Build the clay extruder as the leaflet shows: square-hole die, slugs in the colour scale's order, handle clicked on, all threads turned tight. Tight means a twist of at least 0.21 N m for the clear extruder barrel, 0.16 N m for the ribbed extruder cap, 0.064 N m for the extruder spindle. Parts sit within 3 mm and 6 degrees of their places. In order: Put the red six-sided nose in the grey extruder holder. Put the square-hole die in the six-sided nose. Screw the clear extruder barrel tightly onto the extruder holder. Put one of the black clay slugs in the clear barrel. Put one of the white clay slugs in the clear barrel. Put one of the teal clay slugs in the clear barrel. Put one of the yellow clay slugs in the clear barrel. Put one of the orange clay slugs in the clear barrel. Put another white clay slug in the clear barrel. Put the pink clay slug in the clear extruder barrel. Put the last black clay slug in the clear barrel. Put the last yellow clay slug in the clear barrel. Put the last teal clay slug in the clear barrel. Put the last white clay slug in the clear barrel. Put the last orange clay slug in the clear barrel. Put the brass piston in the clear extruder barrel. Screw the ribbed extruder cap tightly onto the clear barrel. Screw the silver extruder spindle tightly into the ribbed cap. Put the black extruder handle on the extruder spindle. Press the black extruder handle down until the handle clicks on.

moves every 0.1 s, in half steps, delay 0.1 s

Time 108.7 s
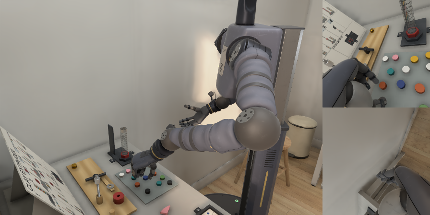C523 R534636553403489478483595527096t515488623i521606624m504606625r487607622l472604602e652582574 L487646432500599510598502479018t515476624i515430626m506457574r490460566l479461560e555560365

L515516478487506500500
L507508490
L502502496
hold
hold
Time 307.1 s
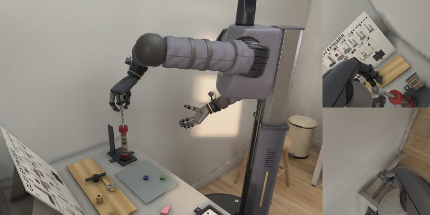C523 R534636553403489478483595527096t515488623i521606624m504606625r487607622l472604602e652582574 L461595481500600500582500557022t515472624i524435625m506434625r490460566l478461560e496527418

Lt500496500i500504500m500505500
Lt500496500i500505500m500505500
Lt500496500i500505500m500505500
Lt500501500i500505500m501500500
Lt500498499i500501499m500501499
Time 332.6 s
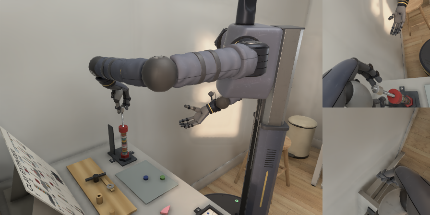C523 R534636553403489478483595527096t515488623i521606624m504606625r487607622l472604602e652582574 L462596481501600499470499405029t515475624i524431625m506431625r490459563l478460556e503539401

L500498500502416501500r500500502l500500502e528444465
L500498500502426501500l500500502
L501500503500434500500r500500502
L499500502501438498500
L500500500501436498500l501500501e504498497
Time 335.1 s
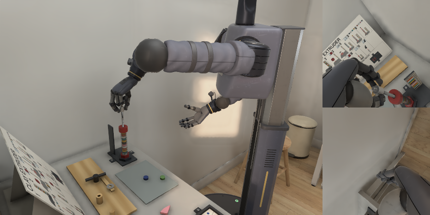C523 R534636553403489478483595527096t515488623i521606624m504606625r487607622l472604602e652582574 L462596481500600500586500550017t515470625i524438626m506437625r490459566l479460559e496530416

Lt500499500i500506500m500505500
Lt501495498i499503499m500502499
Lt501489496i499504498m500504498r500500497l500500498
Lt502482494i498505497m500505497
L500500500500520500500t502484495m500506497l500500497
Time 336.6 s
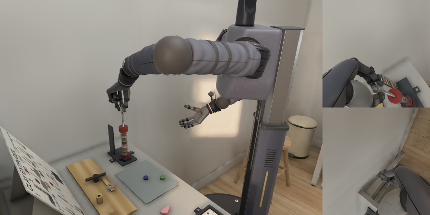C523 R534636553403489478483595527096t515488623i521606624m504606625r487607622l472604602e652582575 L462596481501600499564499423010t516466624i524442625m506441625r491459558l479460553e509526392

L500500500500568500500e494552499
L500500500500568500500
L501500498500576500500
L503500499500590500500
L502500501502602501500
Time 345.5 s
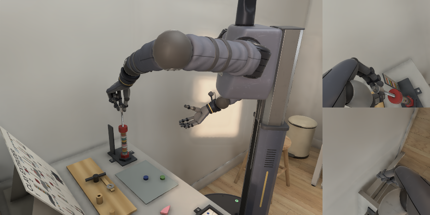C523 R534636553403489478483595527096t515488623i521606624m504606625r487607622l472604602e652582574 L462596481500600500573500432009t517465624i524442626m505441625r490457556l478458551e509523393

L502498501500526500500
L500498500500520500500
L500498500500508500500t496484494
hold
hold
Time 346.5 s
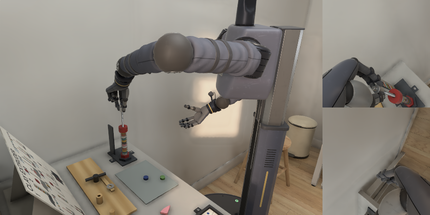C523 R534636553403489478483595527096t515488623i521606624m504606625r487607622l472604602e652582574 L462596481500600500554500416009t517465624i524442626m505441625r490457556l478458551e510525392

hold
L500498500500516500500
L500498500500528500500t494484494m501507497
L500498500500520500500
L503498499500508500500
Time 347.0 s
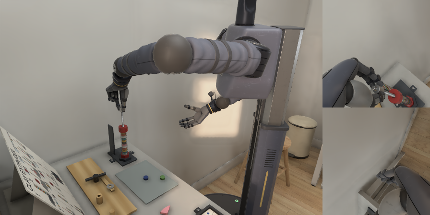C523 R534636553403489478483595527096t515488623i521606624m504606625r487607622l472604602e652582574 L462596481500600500544500410009t517465624i524442626m506441625r490457556l478458551e509526392

L503498499
L502498501
L500498500500502500500t493485494
L500498500500516500500
L502498501500526500500
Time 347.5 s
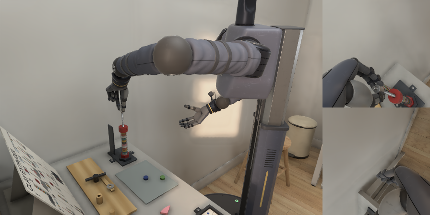C523 R534636553403489478483595527096t515488623i521606624m504606625r487607622l472604602e652582574 L462596481500600500541500409009t516465624i524442626m506441625r490457556l478458551e509526392

L502498501500520500500
hold
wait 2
Lt496492497i499505498m500503498
L500498500500502500500t500499500i501500500m500501500
Lt500501500i500498500m500498500
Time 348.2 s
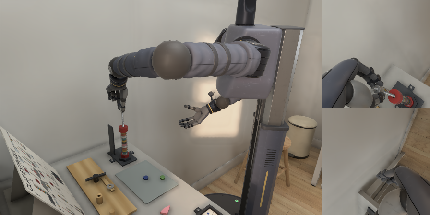C523 R534636553403489478483595527096t515488623i521606624m504606625r487607622l472604602e652582574 L462596481500600500530500405010t516466624i523442626m506442625r490457556l478458551e509529392

Lt500502500i500497500m500497500
Lt499503500i499496500m500496500
L500500500500496500500t499508500i499491500m500492500r500501502l500501501e498490504
L500500500500476500500i500492500r500503503l501503503e502466505
L500500500500452500500t499504500r500502506l500501504
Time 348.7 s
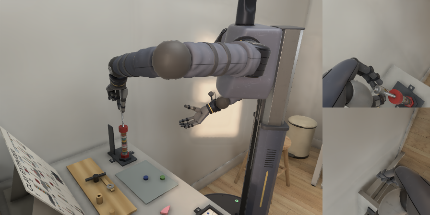C523 R534636553403489478483595527096t515488623i521606624m504606625r487607622l472604602e652582574 L462596481500600500531500405019t516471625i523437626m506437625r490457556l478458551e509528392

L502500501498442499500r500501504l500501503e504462506
L504498502498438499500r500500503l500500506e499496502
L500500500500434500500r500500502e496524498
L496500498502430501500r500500502e491530505
L496500500502420501500r500500502
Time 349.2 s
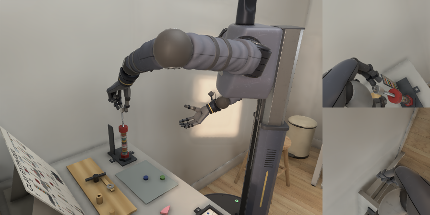C523 R534636554403488478483595527096t515488623i521606624m504606625r487607622l472604602e652582574 L462596481501600499574499432029t515475625i523431626m506432625r490460562l478461558e509524393

L496498503499420502500r500500502
L499498502499448502500r500500502
Lr500500502
hold
hold
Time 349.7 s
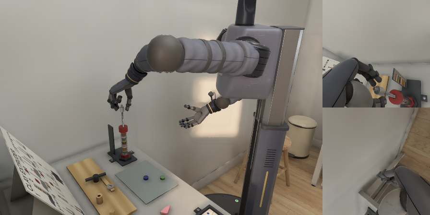C523 R534636554403489478483595527096t515488623i521606624m504606625r487607622l472604602e652582574 L462595481500600500597500478029t515475625i523431626m506432625r490460565l478460559e505527399

L500500500
hold
L500500504
L501502503
L500502500
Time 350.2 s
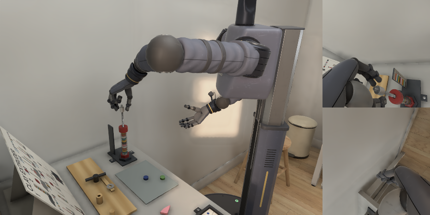C523 R534636554403489478483595527096t515488623i521606624m504606625r487607622l472604602e652582574 L462596481500600500597500478029t515475625i523431626m506432625r490460566l478460559e505527399

hold
hold
Lt500498500i500503500m500501500
Lt500493500i500507500m500505500
hold
Lt500494500i500508500m500505500
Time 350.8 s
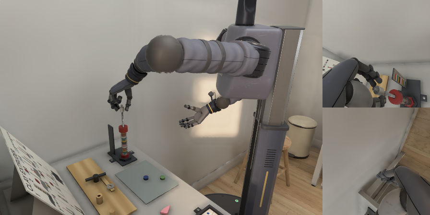C523 R534636553403489478483595527096t515488623i521606624m504606625r487607622l472604602e652582574 L462596481500600500597500477022t515471625i523435626m506434626r490460566l478460559e504527399

Lt500494500i500507500m500505500
Lt500494499i500507499m500505499
Lt500499499i500508499m500505500
Lt500494498i500504498m500502499
Lt501487496i499506498m500504498r500500498l501500499
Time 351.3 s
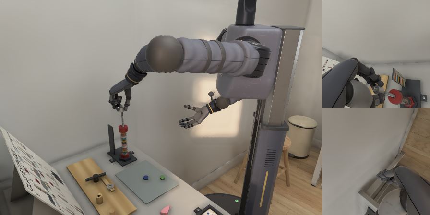C523 R534636553403489478483595527096t515488623i521606624m504606625r487607622l472604602e652582574 L462596481500600500597500478012t515468625i524443626m506440626r490460566l478460559e504527399

Lt502480494i498506497m500505497r500500497l501500497
Lt502480493i498508497m500507496
L500498500500514500500t501482494r500500497
L500498500500536500500t501483494i498509497m499508496r500500497l501500498
L500498500500538500500l501499498
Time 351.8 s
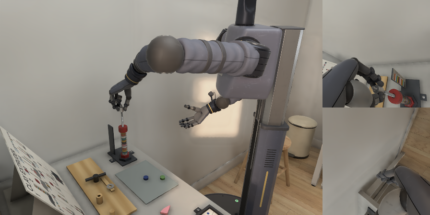C523 R534636554403489478483595527096t515488623i521606624m504606625r487607622l472604602e652582574 L462596481500600500595500470009t516465624i524443626m506439625r490460562l479460556e505527398

Lr500500497l500499498e507494490
hold
Lr500499497l500500498
hold
Lm501508497l500499498
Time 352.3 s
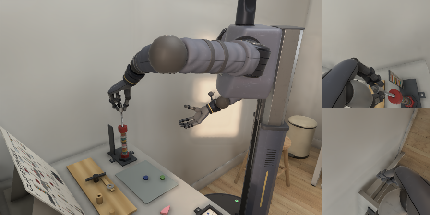C523 R534636554403489478483595527096t515488623i521606624m504606625r487607622l472604602e652582574 L462596481500600500591500458008t517465624i524443626m505440625r490459558l479459553e507526396

hold
L502498496t499484494r499499499
hold
hold
L502498501500504500500r500499499l500500499
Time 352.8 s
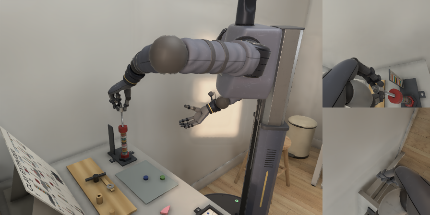C523 R534636553403489478483595527096t515488623i521606624m504606625r487607622l472604602e652582574 L462596481500600500591500458008t517465624i524443626m506440625r490458557l478458552e507526395

L502498501500516500500
L500498500500526500500
L500498500500518500500
hold
Lt496484494i498510496m500507497r500499500
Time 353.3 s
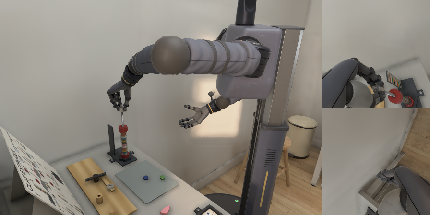C523 R534636553403489478483595527096t515488623i521606624m504606625r487607622l472604602e652582574 L462596481500600500585500447008t518465624i524443626m506440625r490457556l478458551e508526394

hold
L500498500500504500500
L501498498500516500500
L501498498500526500500
L500498500500520500500t494484494m500506497
hold
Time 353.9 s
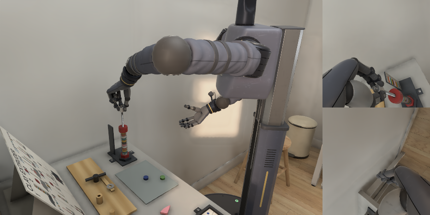C523 R534636553403489478483595527096t515488623i521606624m504606625r487607622l472604602e652582574 L462596481500600500578500437008t519465624i525443626m506441625r490457556l478458551e509526393

hold
hold
Lt492484494
L502498501501510498500
L502498501501524498500e504492497
L500498500500524500500
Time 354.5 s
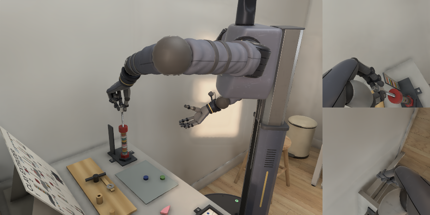C523 R534636553403489478483595527096t515488623i521606624m504606625r487607622l472604602e652582574 L462596481501600500574499433008t519465624i525443626m506441625r490457556l478458551e509526392

Lt492485494i498507497
L500498500500504500500
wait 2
Lt495492497i499503499m500504498
Lt500501500i500501500m500501500
Lt500502500i500499500m500499500
Lt500503500i500497500m500497500
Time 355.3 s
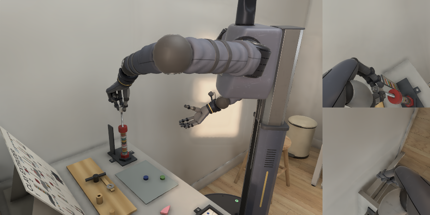C523 R534636553403489478483595527096t515488623i521606624m504606625r487607622l472604602e652582574 L462596481500600500568500427008t518465624i524445625m506440625r490457556l478458551e509526392

Lt499503500i500496500m500496500
L501496498t498507500i500489500m500491500r500501502l500501501
L501484498t498508500i500488500r500502505l501503503
L501472498t498507500m500495500r500501504l501502505
L494474488500502500500t498504500r500503504
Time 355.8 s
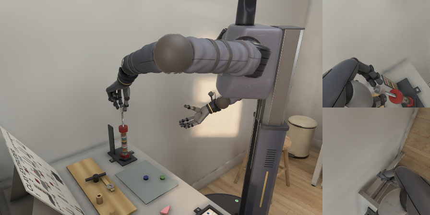C523 R534636553403489478483595527096t515488623i521606624m504606625r487607622l472604602e652582574 L462594481500600500568500426024t517473624i524435625m506431625r490458558l478460552e510525392

L485492475500504500500r500502504l500500502
L474528457500506500500l500500502
L470562443500508500500e512530479
L466578437500508500500r500500502e511534481
L465578439500508500500l501500502
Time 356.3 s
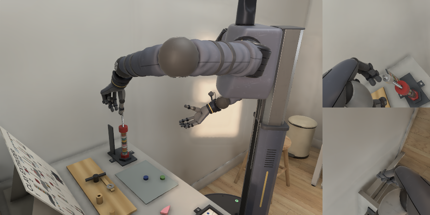C523 R534636553403489478483595527096t515488623i521606624m504606625r487607622l472604602e652582574 L457597472500600500564500423031t515477624i524430625m506430625r490460564l478461557e513528388

L466576441500508500500r500500502
L467576440500508500500r500499501
L466576437500508500500l500500501
L465576439501508503500l500500501
L465578439499508502500
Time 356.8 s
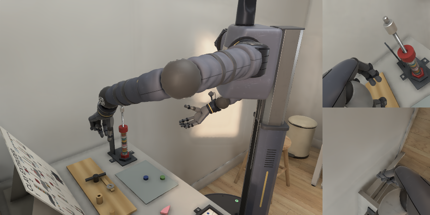C523 R534636553403489478483595527096t515488623i521606624m504606625r487607622l472604602e652582574 L448618456501600500559499419031t515477624i524430625m506430625r490460566l479461559e514540385

L468578442499508502500
L473576454500508500500e493552519
L480574464500506500500
L487558480499504502500
L497542492499504502500
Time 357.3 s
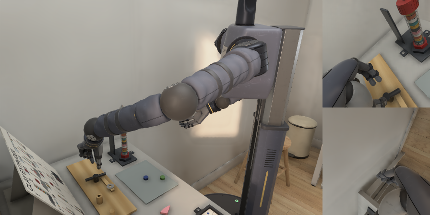C523 R534636553403489478483595527096t515488623i521606624m504606625r487607622l472604602e652582574 L440639442501600501553500415031t515477624i524430625m506430625r490460566l479461559e513555389

L500518500
hold
L500500500
hold
hold
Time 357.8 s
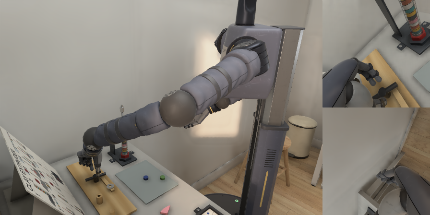C523 R534636553403489478483595527096t515488623i521606624m504606625r487607622l472604602e652582574 L440645441500600500552500414031t515477624i524430625m506430625r490460566l479461559e513559391

L497510501
L497522501
L497526501
L497524501
L500518500
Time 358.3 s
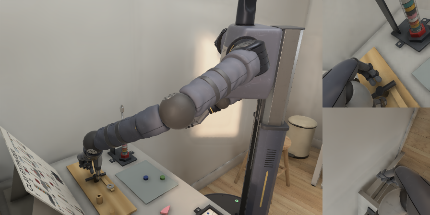C523 R534636553403489478483595527096t515488623i521606624m504606625r487607622l472604602e652582574 L439649441500600500552500414031t515477624i524430625m506430625r490460566l479461559e513562392

L502514501500498500500
hold
L500502500
L500502500
hold
